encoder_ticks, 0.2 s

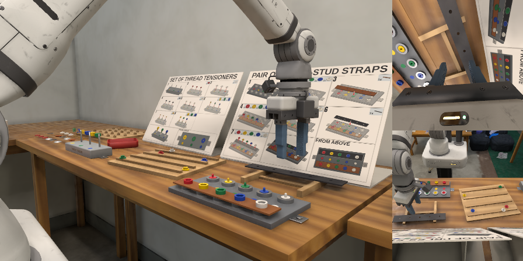R joints 3 36 88 0 56 -82, 651 -26 72, -1 0 -100, 98 -18 -1, 48. Torso joints 400. Camera 65 -409 212, 63 77 -13, 77 -64 -2
2076,2457,3051,2047,2690,1115,48,400

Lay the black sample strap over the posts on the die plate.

2066,2487,3015,2049,2691,1000,48,400
